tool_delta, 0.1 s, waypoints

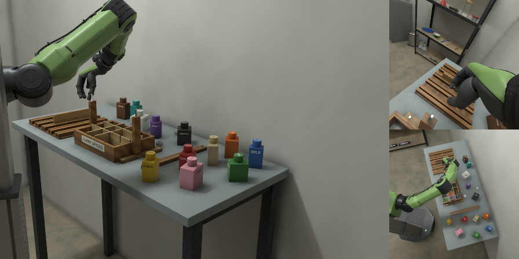R -411 404 1584, -13 98 -12, -81 -3 59, 21, tips 15 29 124, 24 65 125, 6 65 125, -10 40 66. Base. Camera 557, 1 32 95, 100 -4 0

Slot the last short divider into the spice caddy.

R500500500500501500499t500500500i500500500m500500500r500500499 B500500605
